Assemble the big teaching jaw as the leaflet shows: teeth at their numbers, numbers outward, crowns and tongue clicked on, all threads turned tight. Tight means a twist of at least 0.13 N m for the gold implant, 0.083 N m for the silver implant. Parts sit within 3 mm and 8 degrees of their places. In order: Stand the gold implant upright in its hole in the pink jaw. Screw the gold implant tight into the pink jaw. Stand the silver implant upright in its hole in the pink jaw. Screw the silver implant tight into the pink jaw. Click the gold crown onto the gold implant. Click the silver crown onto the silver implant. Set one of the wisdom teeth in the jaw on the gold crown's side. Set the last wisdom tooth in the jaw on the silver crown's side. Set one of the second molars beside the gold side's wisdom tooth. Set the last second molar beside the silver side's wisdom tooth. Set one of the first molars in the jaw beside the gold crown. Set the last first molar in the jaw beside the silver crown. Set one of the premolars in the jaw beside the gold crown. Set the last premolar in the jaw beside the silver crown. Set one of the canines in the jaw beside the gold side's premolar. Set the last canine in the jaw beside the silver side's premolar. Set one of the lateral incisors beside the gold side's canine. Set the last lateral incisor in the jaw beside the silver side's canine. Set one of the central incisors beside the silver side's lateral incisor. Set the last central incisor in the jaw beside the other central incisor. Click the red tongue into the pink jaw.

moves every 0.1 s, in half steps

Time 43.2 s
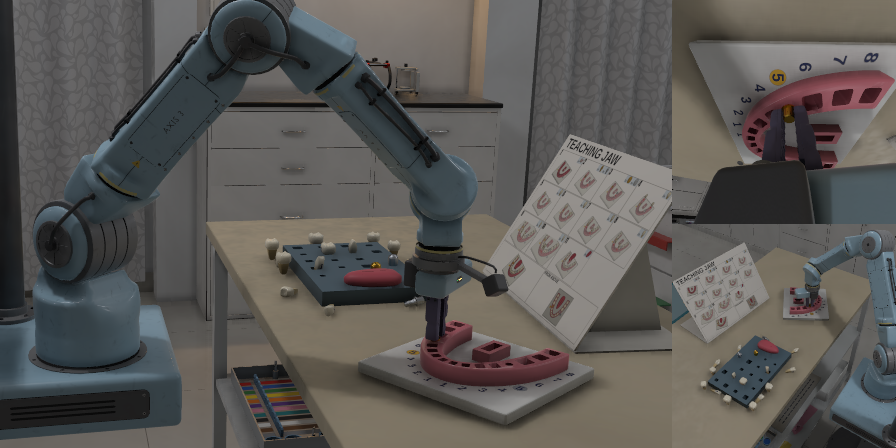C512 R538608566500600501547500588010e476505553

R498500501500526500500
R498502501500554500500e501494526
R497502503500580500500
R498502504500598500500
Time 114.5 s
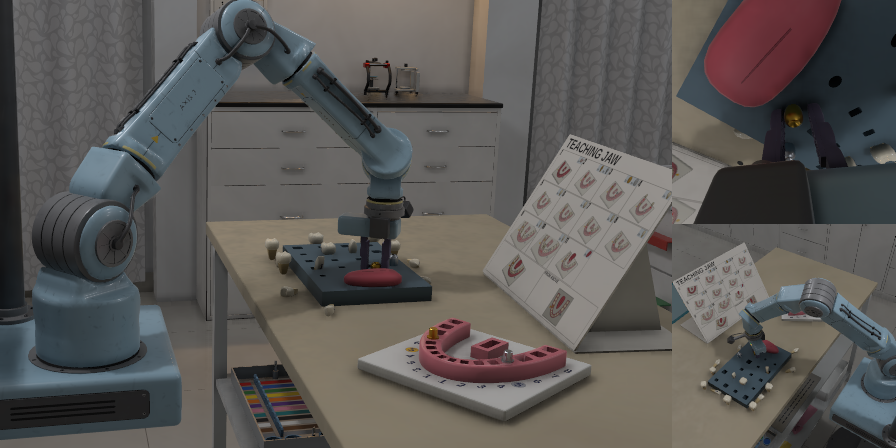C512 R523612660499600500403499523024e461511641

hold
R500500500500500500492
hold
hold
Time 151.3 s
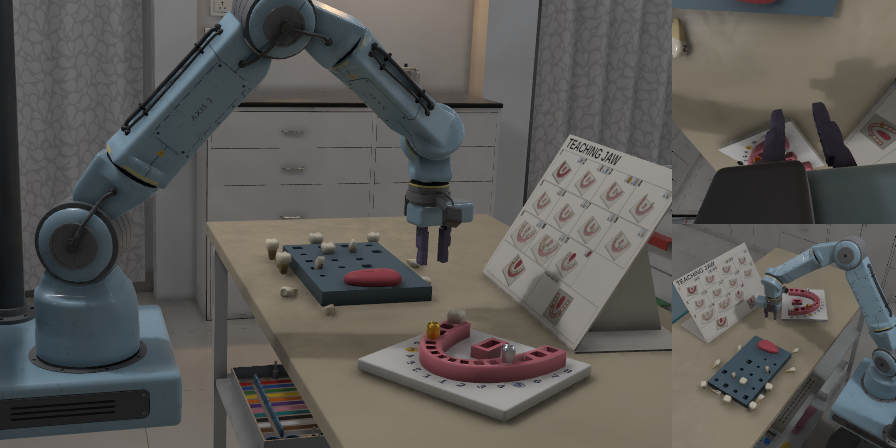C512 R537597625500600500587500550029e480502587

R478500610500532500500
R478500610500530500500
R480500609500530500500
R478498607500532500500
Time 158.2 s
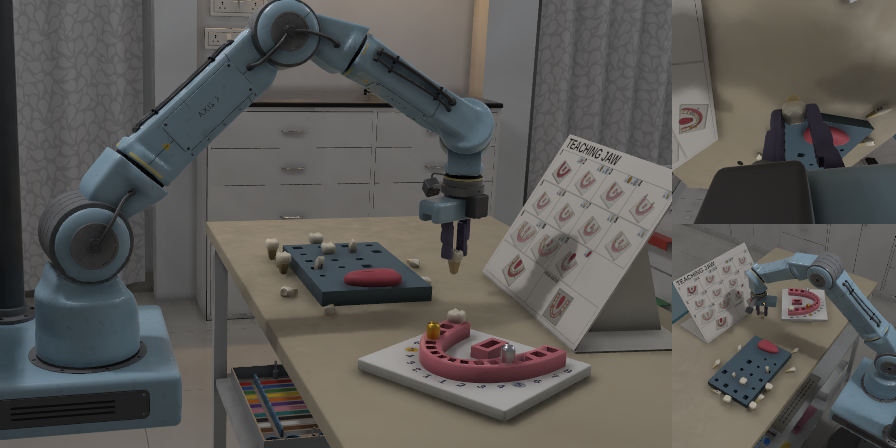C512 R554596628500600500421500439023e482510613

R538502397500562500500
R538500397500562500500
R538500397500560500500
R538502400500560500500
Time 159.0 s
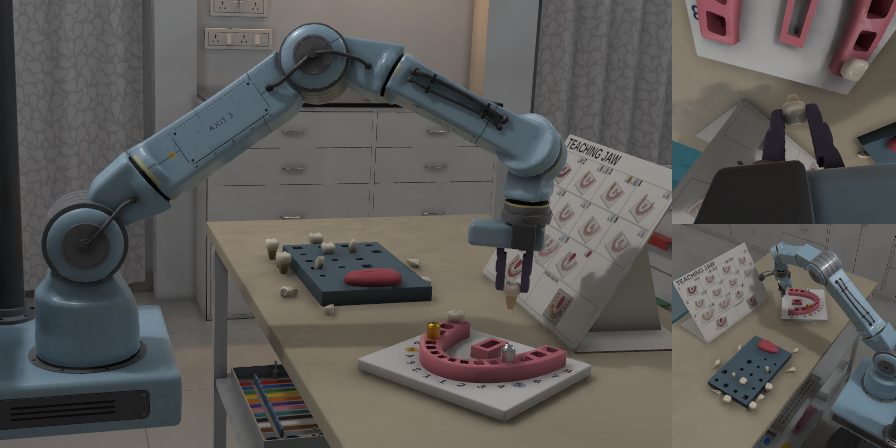C512 R571596583499600500404499528023e495520598

R535506402500558500500
R531512413499552498500
R527518433499540498500
R518520450500528500500
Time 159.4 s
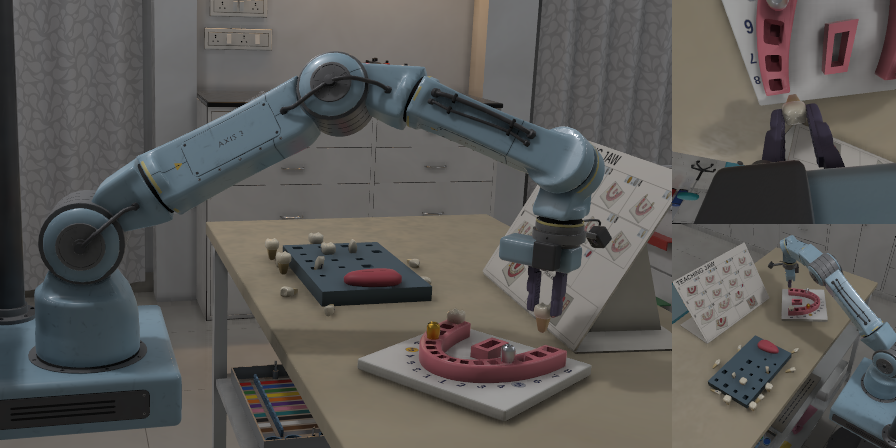C512 R578598564499600500422499562023e503529589

R509516474500514500500
R504512489
R500506500500502500500
R500502500
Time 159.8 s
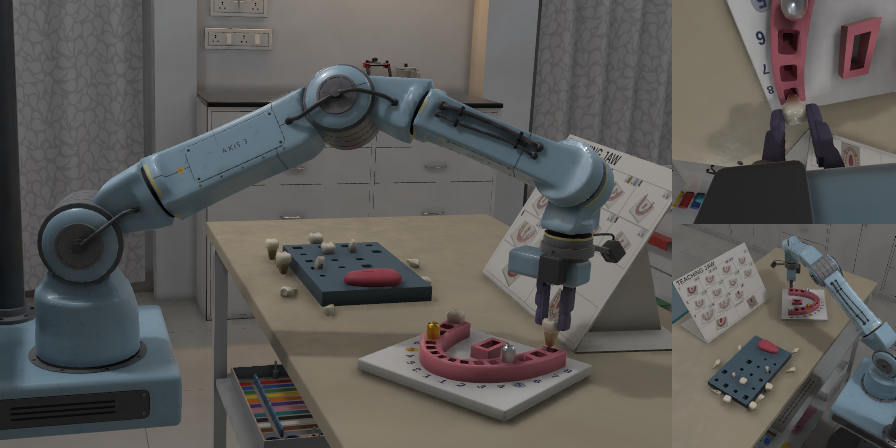C512 R579601561499600500426499568023e505532587

hold
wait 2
R500502500
R500506500498498501500
R500510500
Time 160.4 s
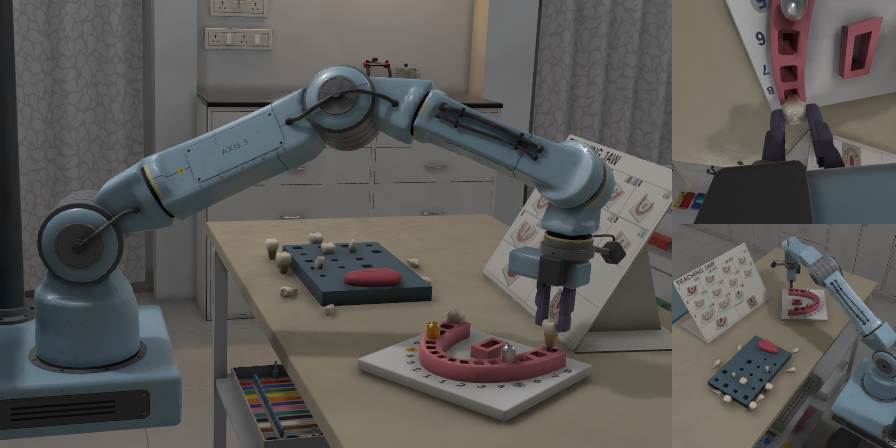C512 R579602560499600500426499567023e505533587

R502510499
R500510497
R502510499500498500500
R500510500
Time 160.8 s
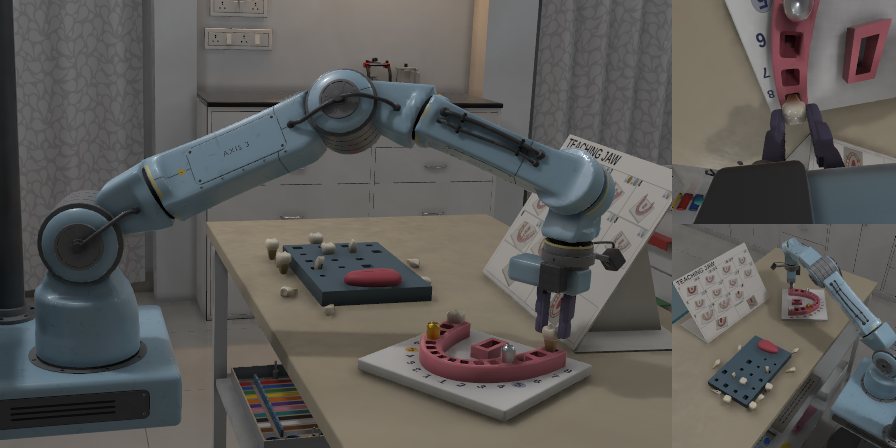C512 R580604560498600499425499567023e506534587

R500510500
R500510500
R500510500
R500510500
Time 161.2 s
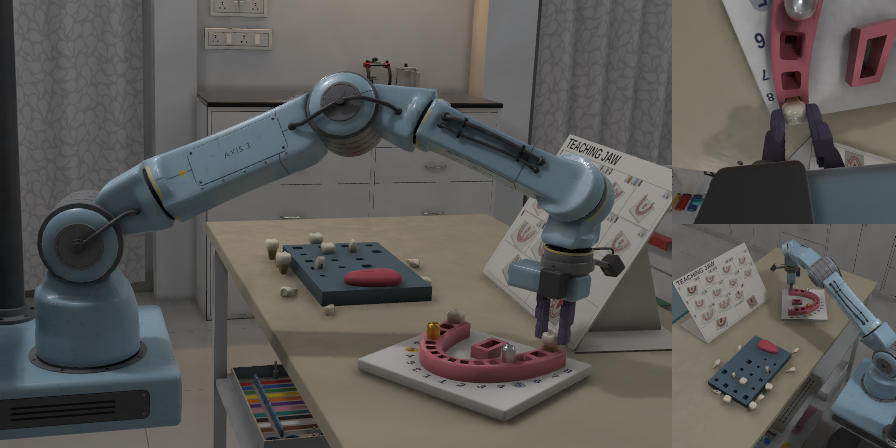C512 R580606560498600499425499566023e506535587

R500508500
R500506500
hold
hold
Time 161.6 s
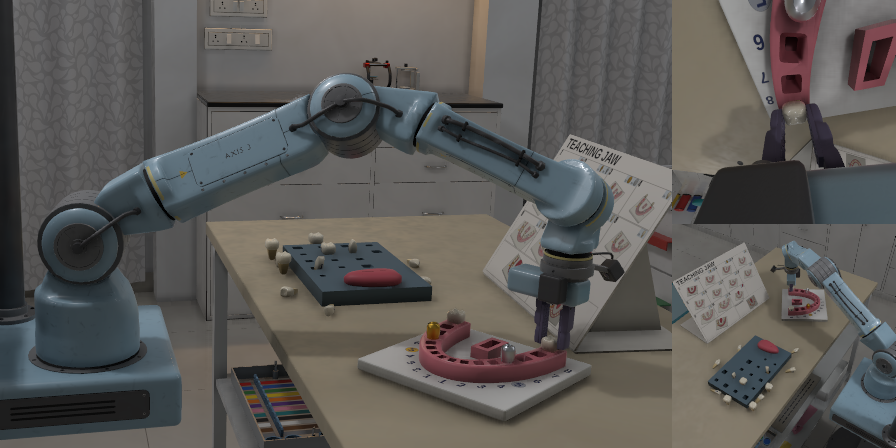C512 R579608560498600499425499566023e506535587

hold
R502500499500500500510
R502500499500500500507
hold
hold
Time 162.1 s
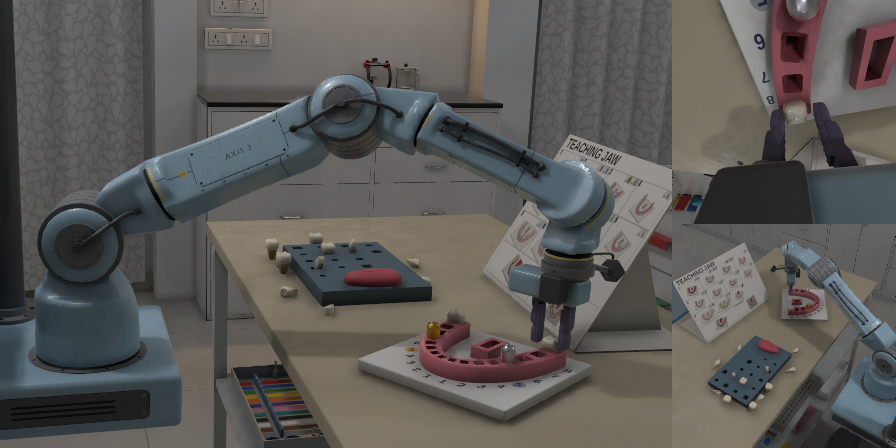C512 R580608560498600499425499566030e506536587

hold
R500492500
R498484501
R491476511500498500500
R481474524501492502500
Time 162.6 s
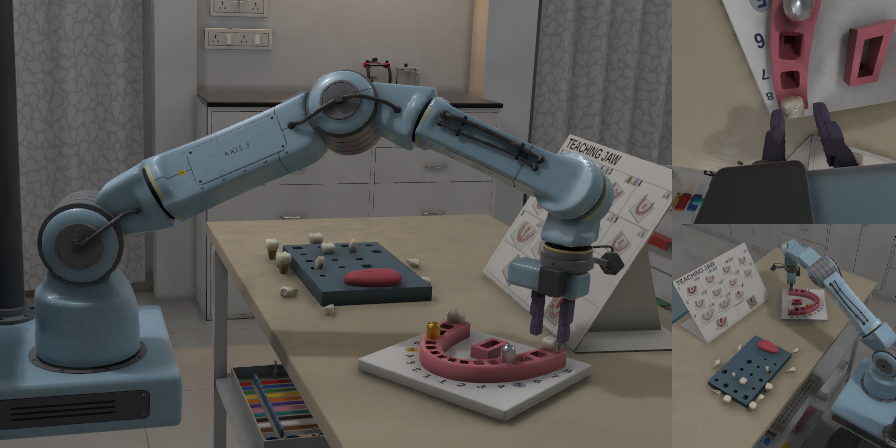C512 R579605561498600499425499566030e505533588

R465474545500486500500
R451480563500482500500
R438486579500478500500
R432494584500474500500
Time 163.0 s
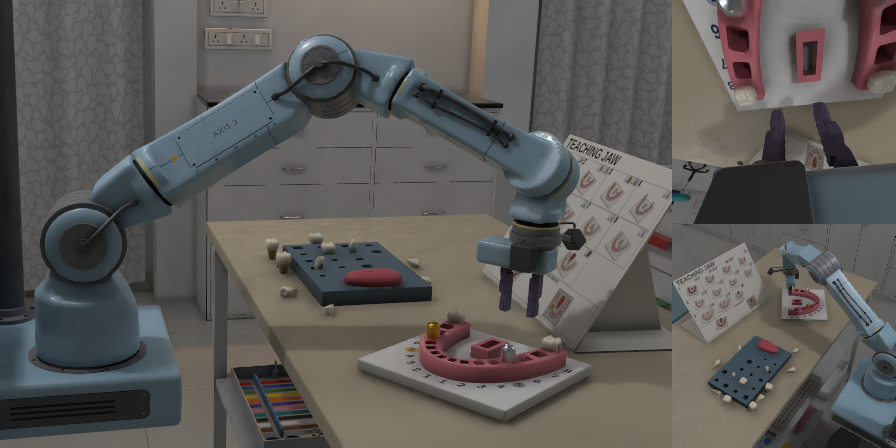C512 R569600573499600499417499555030e496521597

R426496589501472502500
R426496592501472502500
R427496590500474500500
R429496586500474500500
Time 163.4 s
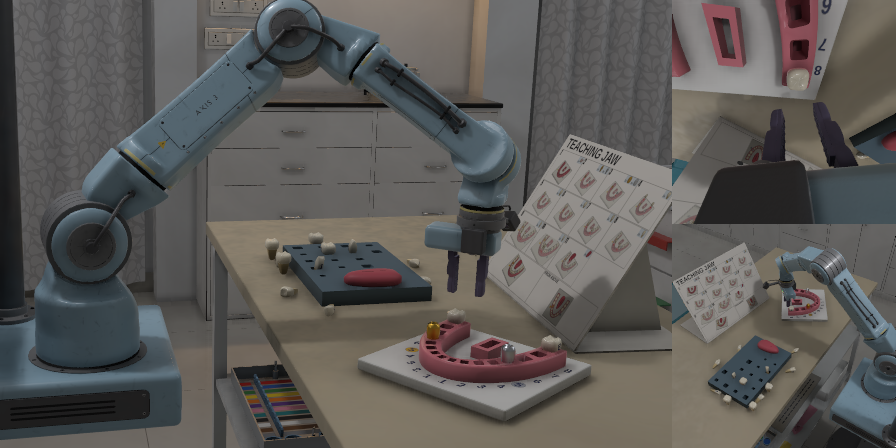C512 R553600593499600499407499537030e483509607

R427496590501472502500
R429496589501474502500
R427496590500474500500
R426496589500474500503
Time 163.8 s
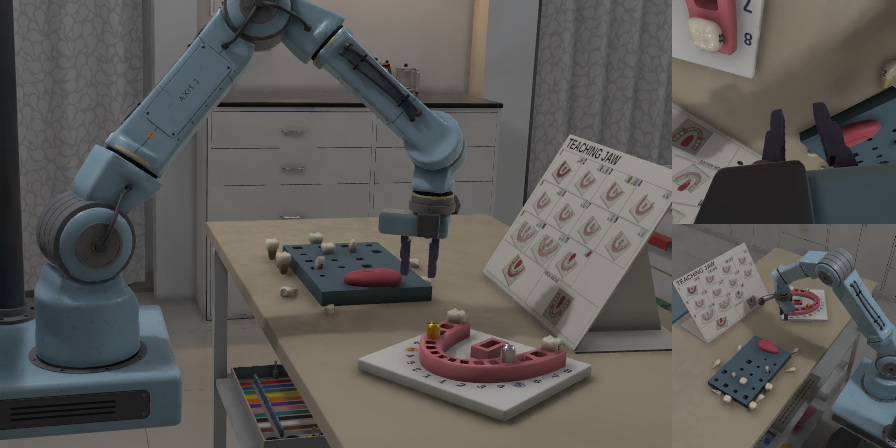C512 R536599612499600500401499517030e470501614

R427498588500472500500
R429498589500472500500
R429496589500474500500
R427496588501474502500
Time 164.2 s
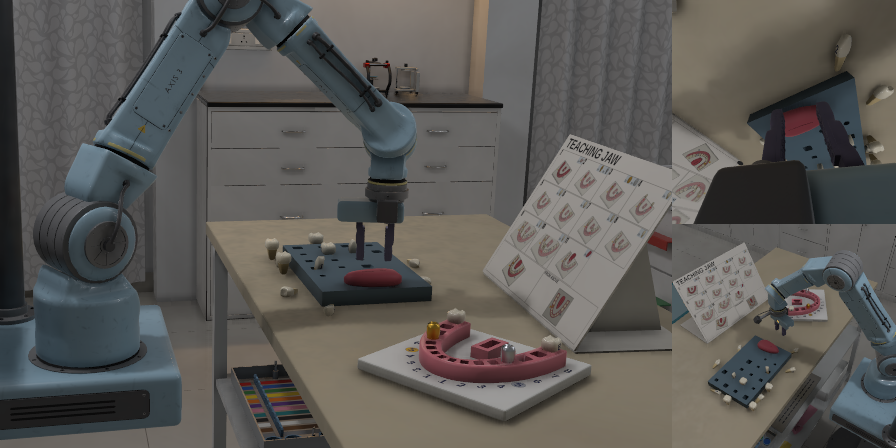C512 R520598631500600499400500496033e458496619

R427496588501472502500
R427496590500472500500
R429498589500474500500
R426498589500474500500
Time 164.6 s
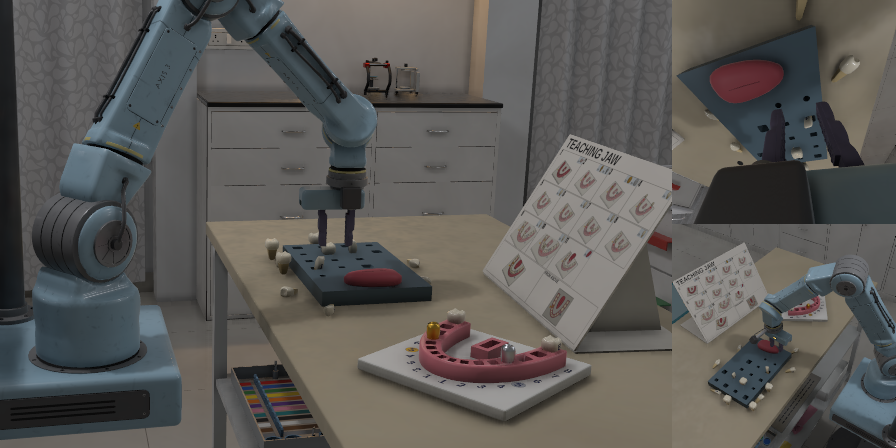C512 R504597650500600500403500476033e448494623

R426496589500472500500
R427498588500474500500
R434502583502476499500
R443508572502478499500
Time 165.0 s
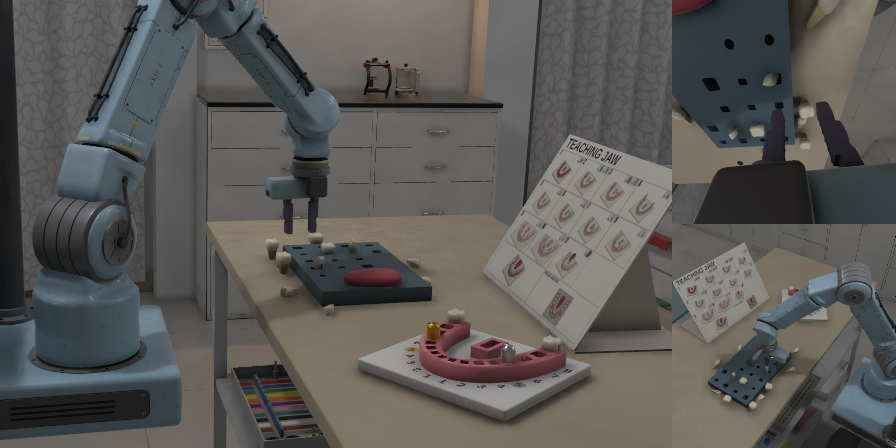C512 R489597669501600500409500458033e441494629

R454514554501482502500
R472518535500488500500
R486516517500494500500
R494514508
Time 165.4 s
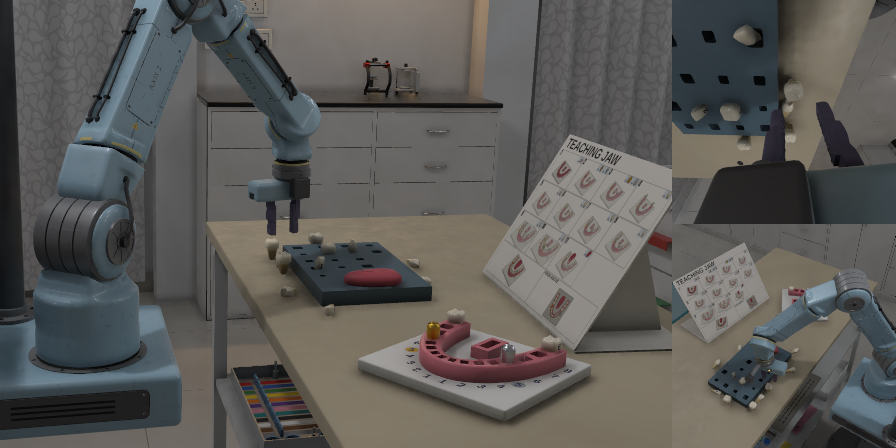C512 R481600677501600500414500449033e439496633

hold
hold
hold
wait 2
R500508500
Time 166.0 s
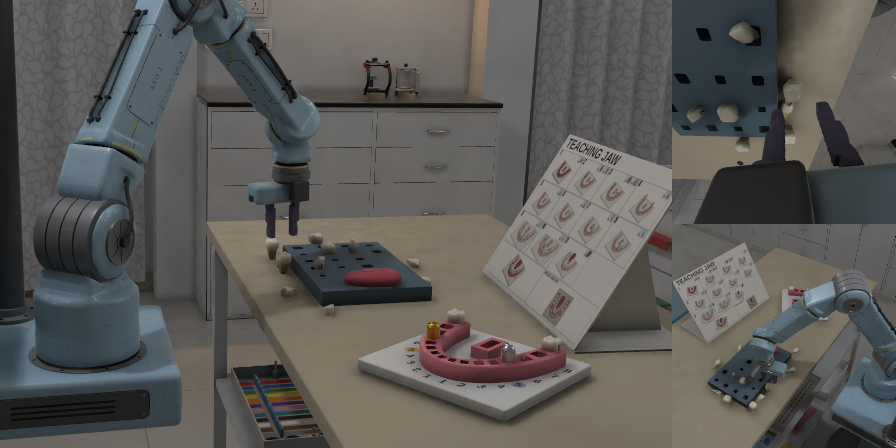C512 R481601678500600500414500449033e439496634

R501516502
R503526503
R503534500502498499500
R502536499
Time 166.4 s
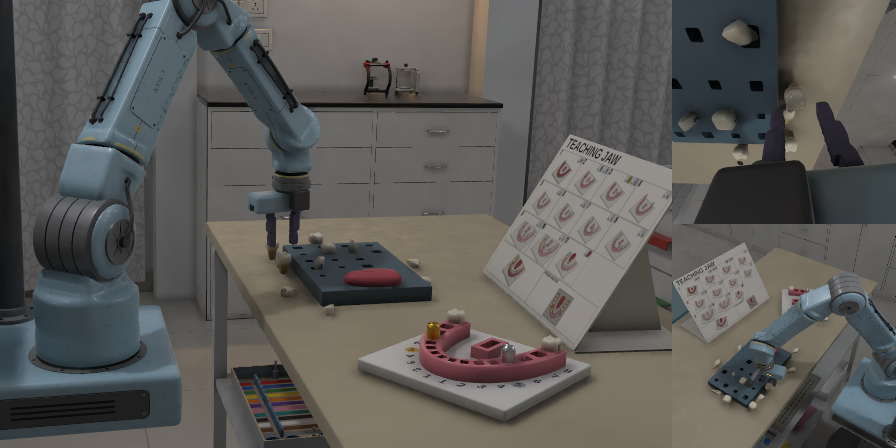C512 R482607678501600500414501448033e441498637

R500532500500500500500
R500524503
R501518502
R499508498
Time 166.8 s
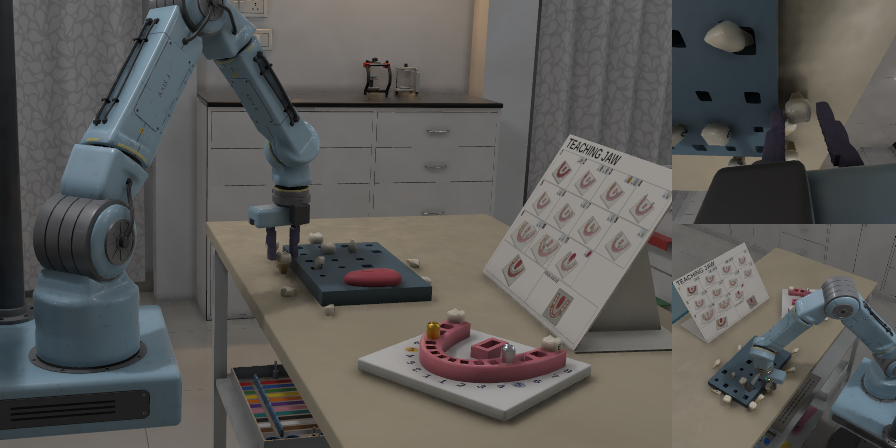C512 R482612678501600500414501448033e442501639

hold
R497500500
R499500498500500500489
hold
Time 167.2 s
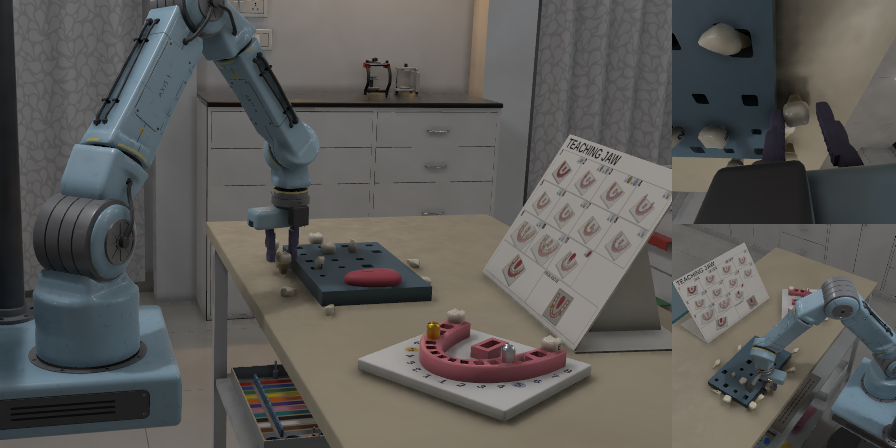C512 R481613678501600500414501448030e442501639

hold
R500500500500500500495
hold
hold
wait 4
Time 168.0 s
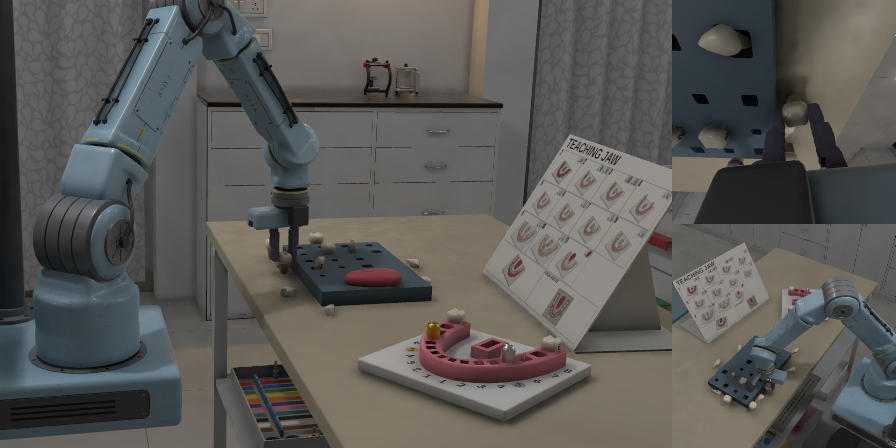C512 R481613678501600500414501448024e442501639

R500492500
R500484500
R503472495500496500500
R508464488500492500500
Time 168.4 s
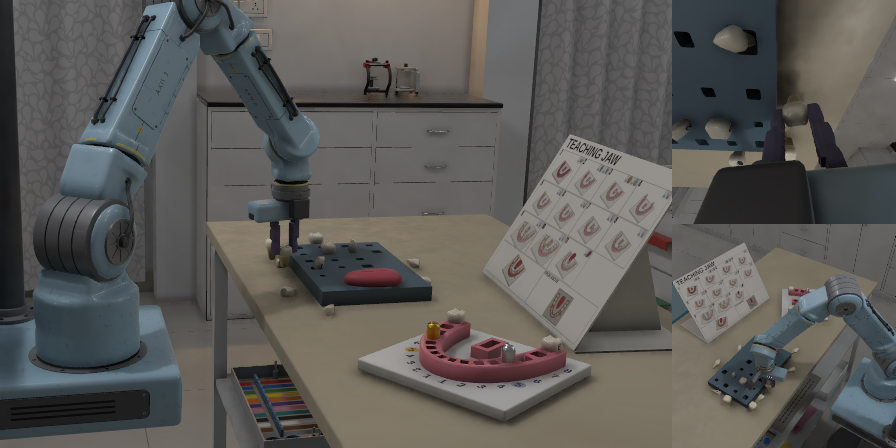C512 R482608677501600500416501446024e441499637

R518462469500482500500
R530468451500470500500
R543478430500458500500
R553488414497448500500
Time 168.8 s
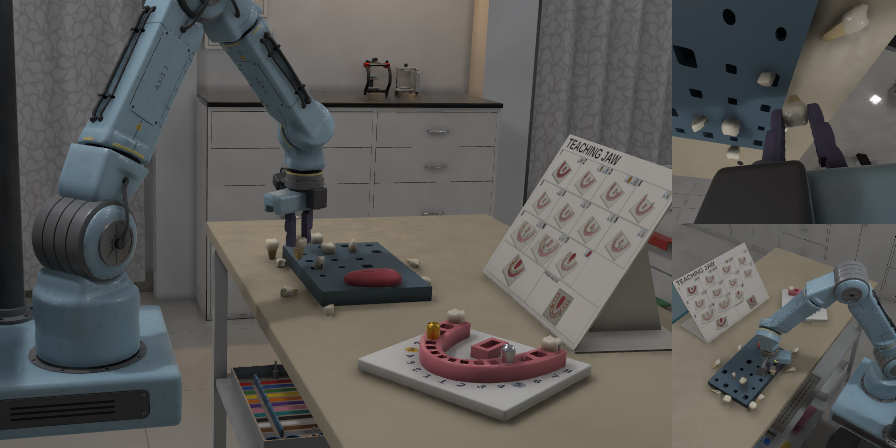C512 R489602665501600501433501426024e444494628

R557492407497444500500
R559494406500442500500
R562494403500440500500
R559496406499442498500
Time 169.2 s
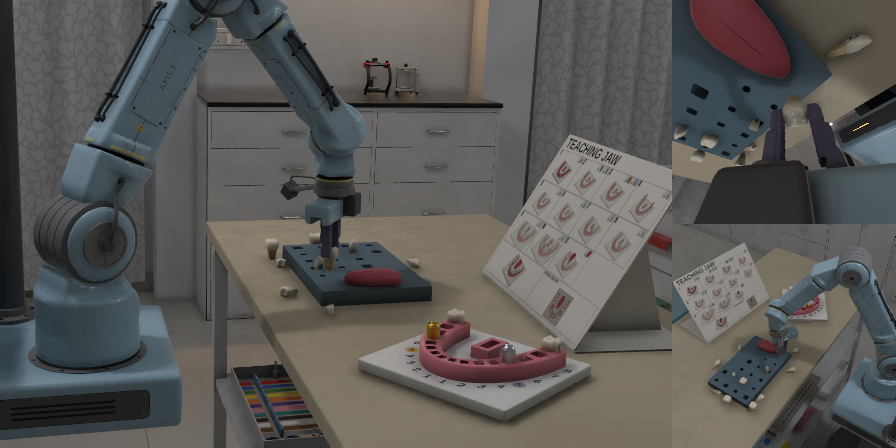C512 R503601644500600501471501404024e453492615

R559494406499442498500
R561494401499440498500
R561494401499440498500
R559494403498440501500
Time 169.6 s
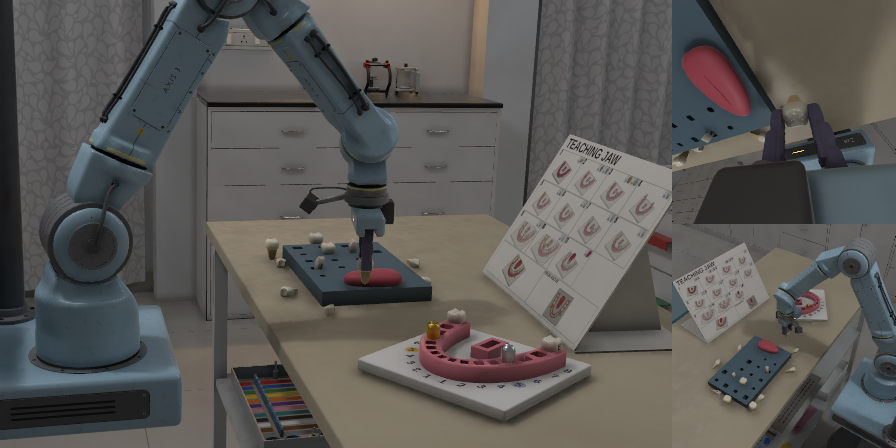C512 R516599623500600501515500401024e460492603

R559494403498440501500
R559494403499440498500
R559494406499440498500
R560494404500440500500
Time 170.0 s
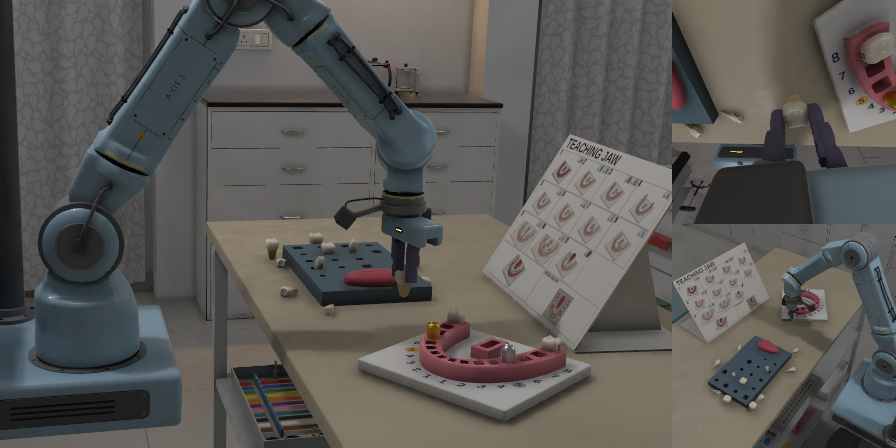C512 R529598602500600500558500418024e468494590

R557498407500444500500
R549502416499450498500
R539506435499460498500
R531510453500470500500
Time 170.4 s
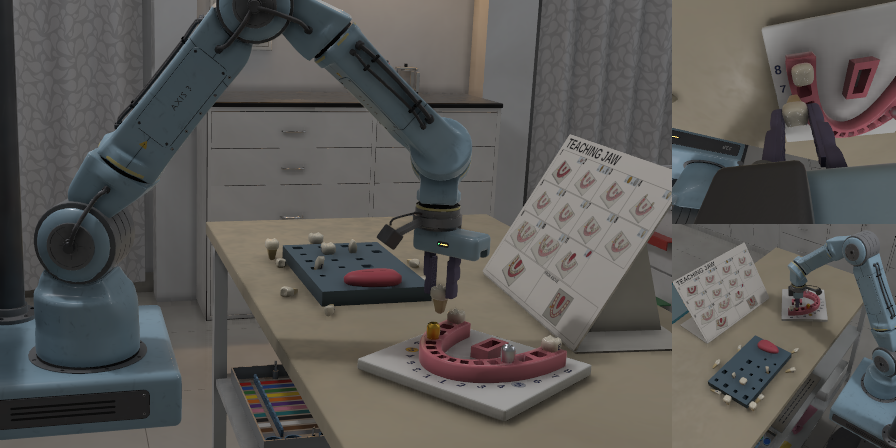C512 R540599586500600500582500442024e474498579

R516512473500484500500
R507512489500492500500
hold
hold
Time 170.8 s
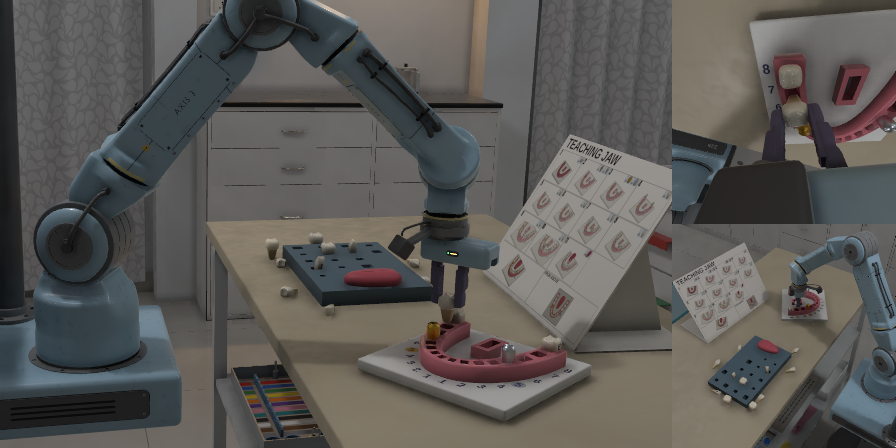C512 R541601583500600500585500447024e477500577

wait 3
R500502500
R500506500501498502500
R500510500503496503500
R500512500503496503500
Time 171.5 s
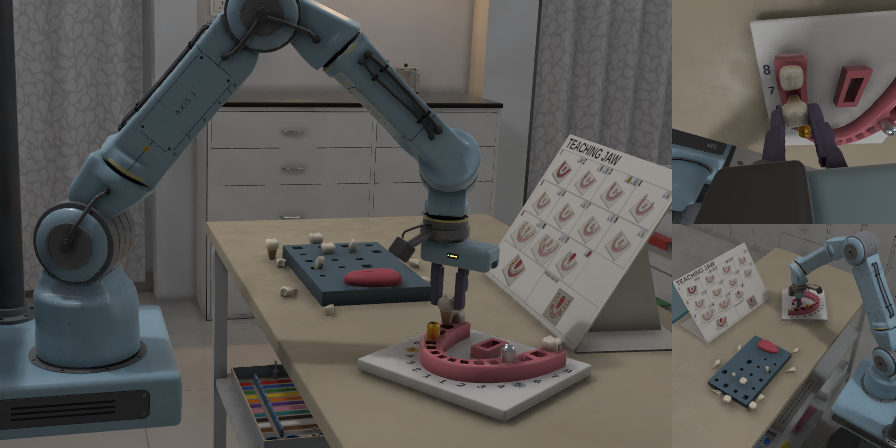C512 R541602584499600501586502448024e478501576

R498512501
R501510502501498502500
R500510500
R500510500
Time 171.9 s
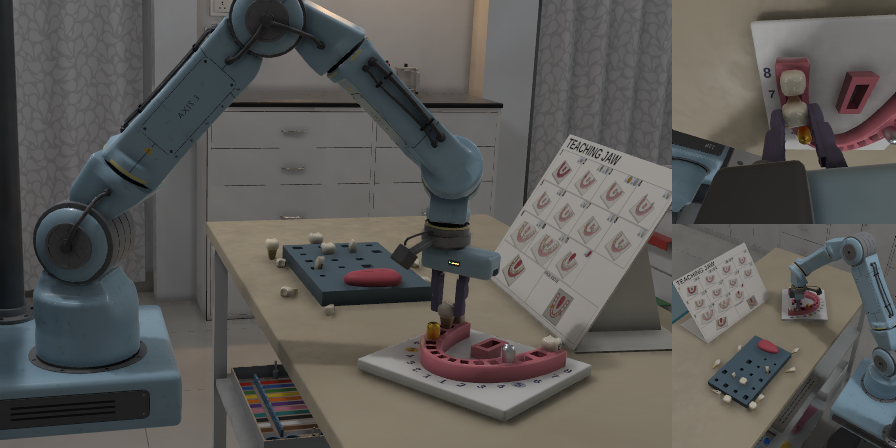C512 R541604584497600502586503450024e479502575

R500510500
R500512500
R500512500
R500510500
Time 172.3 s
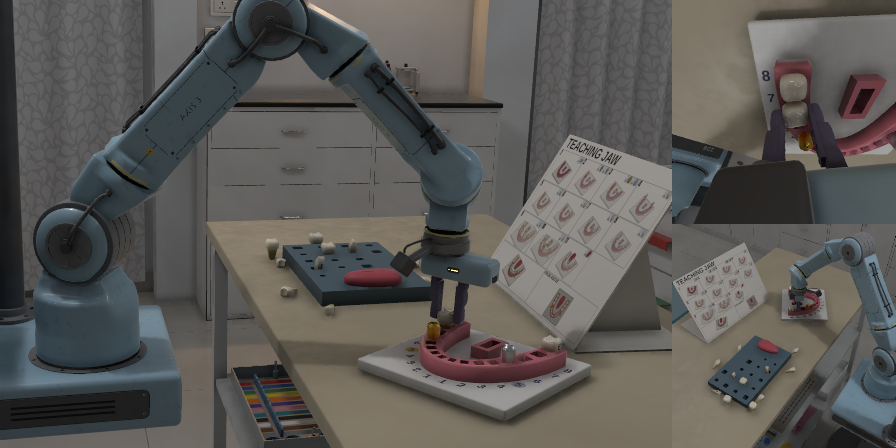C512 R541607584497600502586503450024e481503575

R500508500
hold
hold
hold
R498500501500500500510
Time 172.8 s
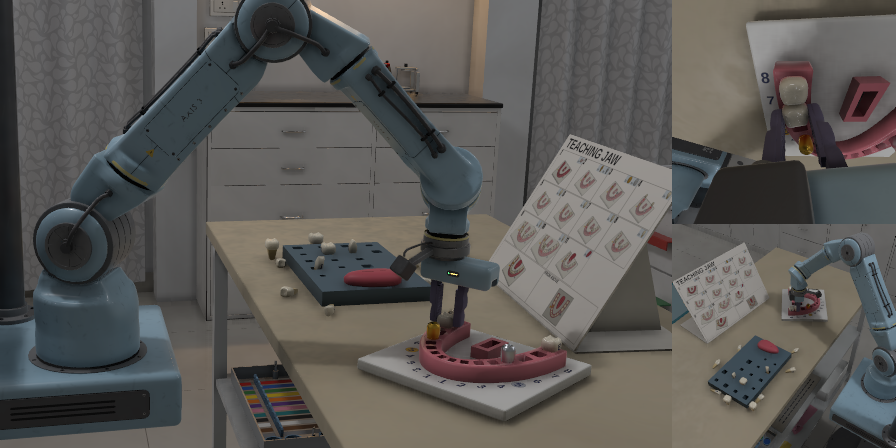C512 R541608584497600502586503450024e481503575

R498500501500500500507
R498500501
hold
hold
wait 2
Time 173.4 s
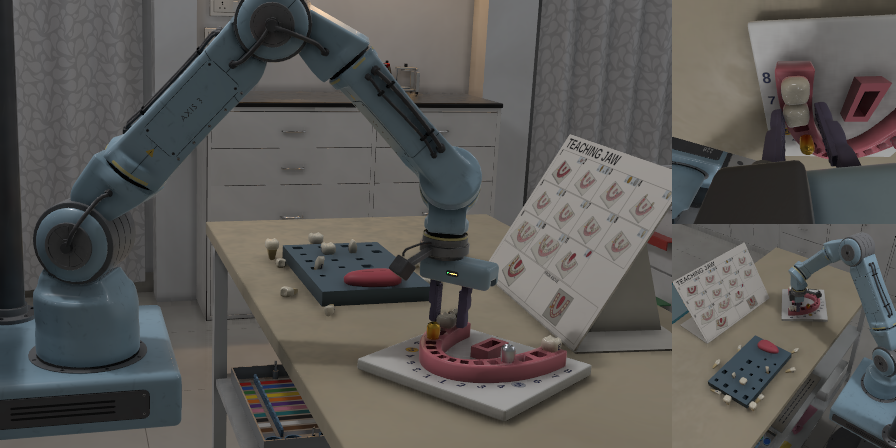C512 R541608584497600502586503450031e481503575

R500492500
R498484501
R492476512500498500500
R485474526500496500500
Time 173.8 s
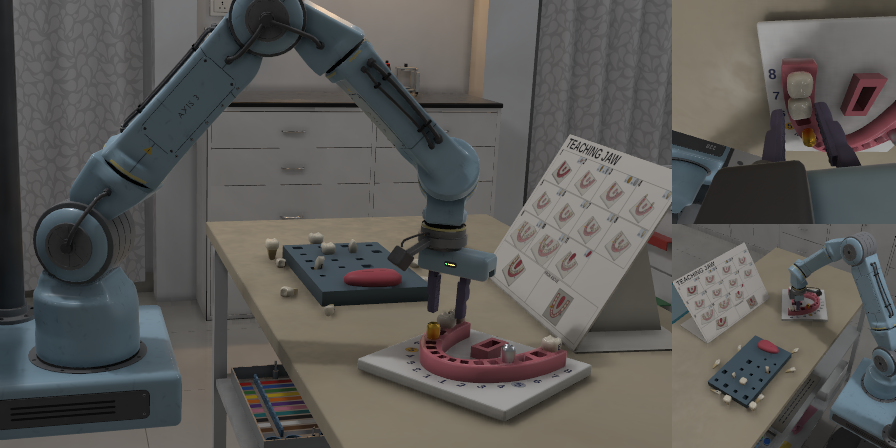C512 R540604586497600502587503451031e479502576

R472474545500490500500
R461478562500486500500
R452486580500484500500
R444492592500480500500
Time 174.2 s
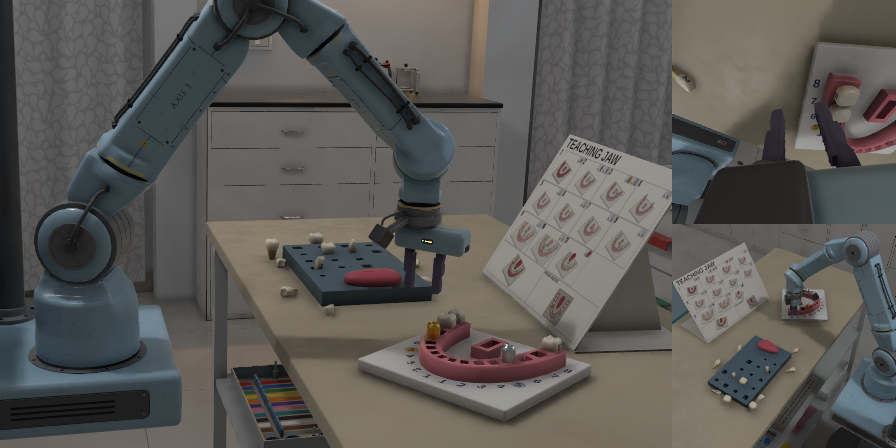C512 R530600600497600502592503460031e473497582

R442496596500480500500
R441496597502480499500
R441496594502480499500
R441496594500480500500
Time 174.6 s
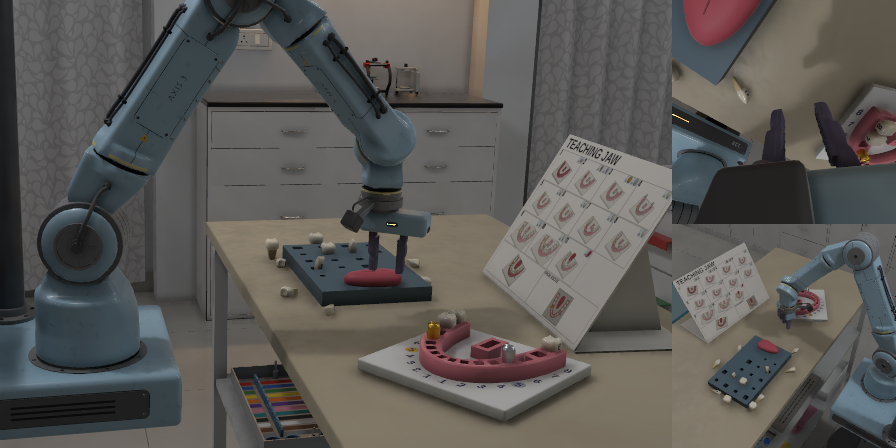C512 R517599621498600502597502475031e466493590

R441496597500480500500
R442496596500480500500
R443496593502480499500
R444496595502480499500
